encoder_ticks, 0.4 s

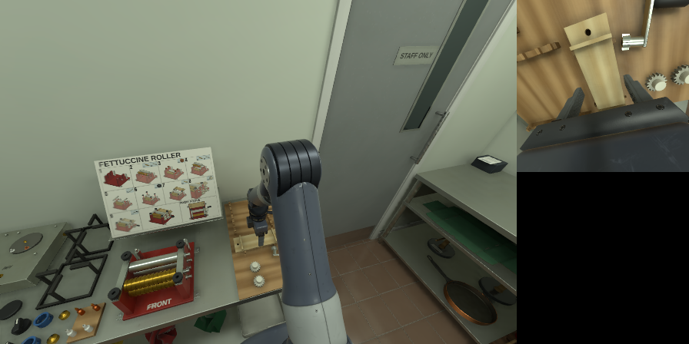R joints -1 43 94 0 43 90, 494 11 60, 0 0 -100, -100 -2 0, 76. Torso joints 568. Base. Camera 26 132 749, 78 -20 -59, -25 -97 0
2033,2534,3121,2052,2533,3074,76,568,0,0,2048

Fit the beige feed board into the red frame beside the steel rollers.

2030,2534,3122,2052,2534,3079,76,568,0,0,2048
